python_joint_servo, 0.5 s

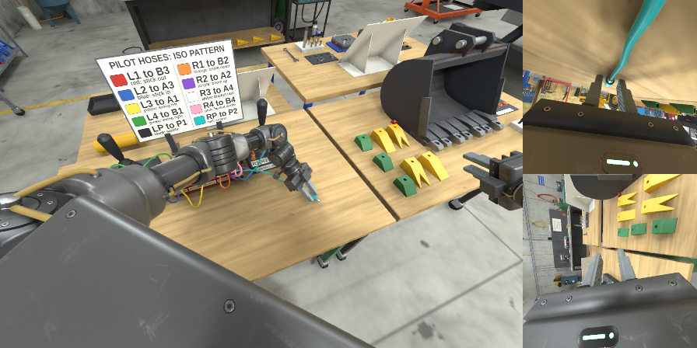R joints 79 65 -88 116 -20 -28 -21, 634 -302 306, 83 35 -44, -20 -56 -81, 27. L joints 57 9 -65 37 -68 15 5, 569 27 15, -13 -73 -67, 98 -18 0, 26. Torso joints 807. Base. Head 25 53. Camera 117 31 694, 54 26 -80, 42 -91 0
right.servo_j([1.373, 1.141, -1.536, 2.029, -0.350, -0.494, -0.363])
right.gripper.move(0.027)
left.servo_j([0.995, 0.160, -1.137, 0.653, -1.187, 0.258, 0.079])
left.gripper.move(0.026)
torso.move(0.807)
base.move(0.000, 0.000, 0.000)
head.move(0.438, 0.926)

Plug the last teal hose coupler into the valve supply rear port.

right.servo_j([1.373, 1.141, -1.536, 2.028, -0.350, -0.493, -0.363])
left.servo_j([0.998, 0.155, -1.142, 0.641, -1.185, 0.266, 0.073])
left.gripper.move(0.000)
head.move(0.437, 0.926)
